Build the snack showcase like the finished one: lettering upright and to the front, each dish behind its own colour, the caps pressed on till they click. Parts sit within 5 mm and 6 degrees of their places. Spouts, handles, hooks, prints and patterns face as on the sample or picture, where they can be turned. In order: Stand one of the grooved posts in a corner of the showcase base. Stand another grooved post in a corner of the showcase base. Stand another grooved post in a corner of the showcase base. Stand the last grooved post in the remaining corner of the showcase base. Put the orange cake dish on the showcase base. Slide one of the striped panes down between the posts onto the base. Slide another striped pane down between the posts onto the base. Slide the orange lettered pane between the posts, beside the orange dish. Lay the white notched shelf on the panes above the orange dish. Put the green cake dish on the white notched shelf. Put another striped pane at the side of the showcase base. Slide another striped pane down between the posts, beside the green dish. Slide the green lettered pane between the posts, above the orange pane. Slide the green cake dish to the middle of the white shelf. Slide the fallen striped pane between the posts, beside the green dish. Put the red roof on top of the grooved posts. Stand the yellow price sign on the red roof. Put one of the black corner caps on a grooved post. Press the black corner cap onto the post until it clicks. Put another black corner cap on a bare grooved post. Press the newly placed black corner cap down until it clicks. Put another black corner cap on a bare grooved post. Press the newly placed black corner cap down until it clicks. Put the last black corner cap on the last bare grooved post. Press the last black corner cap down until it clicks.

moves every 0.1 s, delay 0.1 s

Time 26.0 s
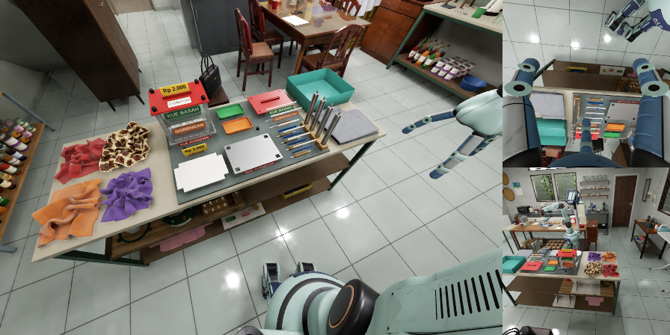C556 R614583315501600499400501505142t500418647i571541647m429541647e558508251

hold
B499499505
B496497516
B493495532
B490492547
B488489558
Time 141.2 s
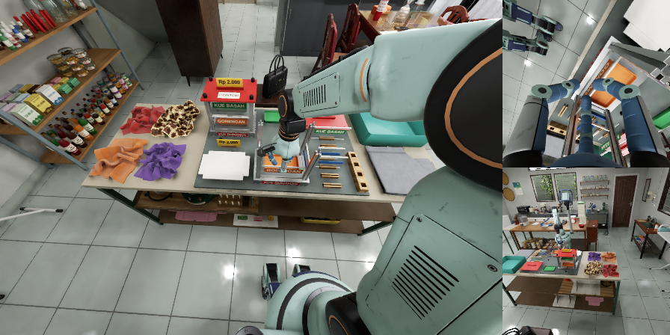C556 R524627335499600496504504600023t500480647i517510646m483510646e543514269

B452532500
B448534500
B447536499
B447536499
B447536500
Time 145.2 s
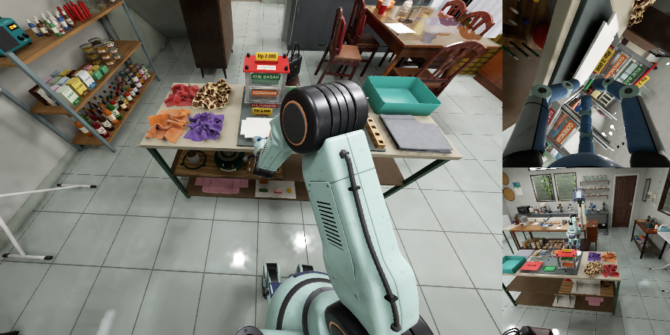C556 R512655391505543590502410543023t500480647i517510646m483510646e525549305

R501510514
R501506509
R500503505
R500502503
hold
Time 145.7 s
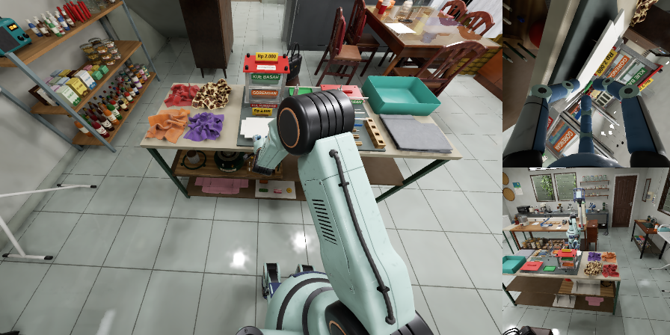C556 R512658395505542590502409542023t500480647i517510646m483510646e525553308

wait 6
R500500501
hold
R501500501
hold
hold
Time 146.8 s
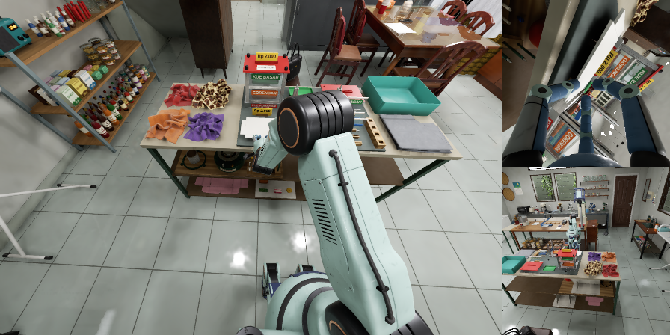C556 R512658396505543590502410543023t500480647i517510646m483510646e525553308

R499504504
R498509509
R497512514501499500500
R497512518
R498510517
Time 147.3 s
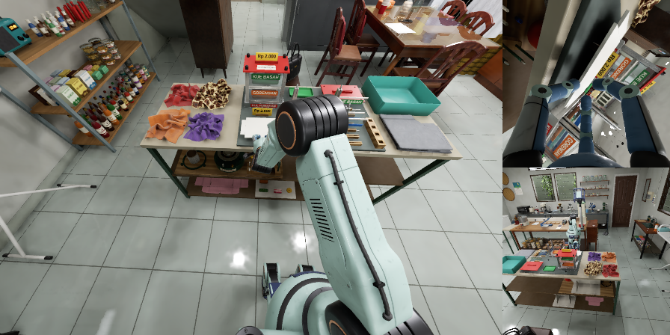C556 R511663402504542591502409542023t500480647i517510646m483510646e525559311

R499507514
R500503512
R500502512
R500501512
R501501510
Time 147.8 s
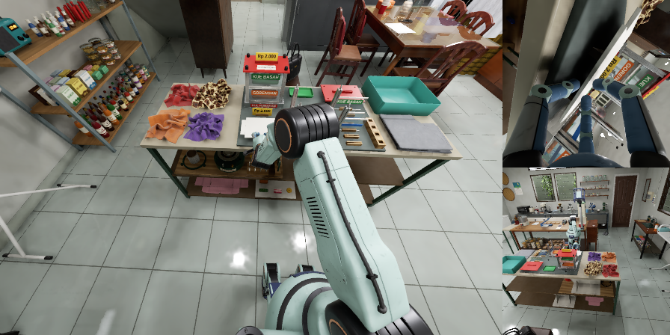C556 R511665409504542591502409542023t500480647i517510646m483510646e525564313

hold
R500501502
hold
R500501501t500499500
Rt500505500i496498500m504498500
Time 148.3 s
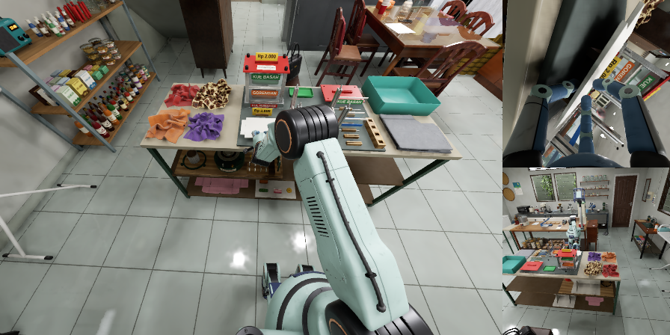C556 R511665410504542591502409542023t500481646i517510646m483510646e525564314

hold
Ri496498500m504498500
Rt500505500i496498500m504498500
Rt500501500i496498500m504497500
Ri496497500m504497500
Rt500500499i495497500m505497500
